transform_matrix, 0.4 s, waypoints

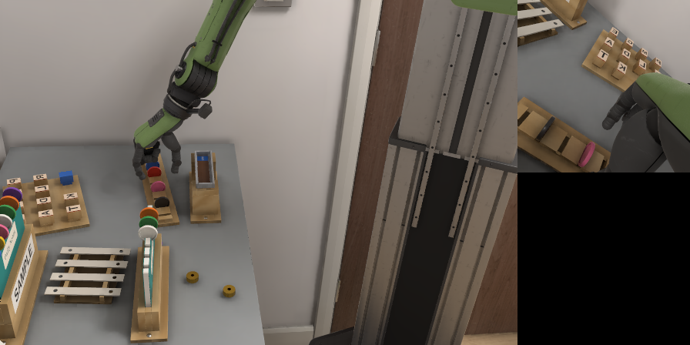R 144 -576 66, -3 7 -100, 64 -77 -7, 35, tips 15 12 124, 15 81 125, 6 43 74, -10 40 66. Base. Camera 1094 18 787, -78 -30 -54, -38 92 5
matrix: 0.769 0.639 -0.034 0.144 0.639 -0.766 0.069 -0.576 0.017 -0.075 -0.997 0.066; gripper: 0.035; thumb: 0.015 0.012 0.124; index: 0.015 0.081 0.125; middle: 0.006 0.043 0.074; ring: -0.010 0.040 0.066
base: 0.000 0.000 0.000

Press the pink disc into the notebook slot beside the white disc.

matrix: 0.769 0.638 -0.035 0.145 0.639 -0.766 0.069 -0.577 0.017 -0.075 -0.997 0.044; gripper: 0.026; thumb: 0.015 0.019 0.124; index: 0.015 0.074 0.125; middle: 0.006 0.043 0.073; ring: -0.010 0.040 0.065
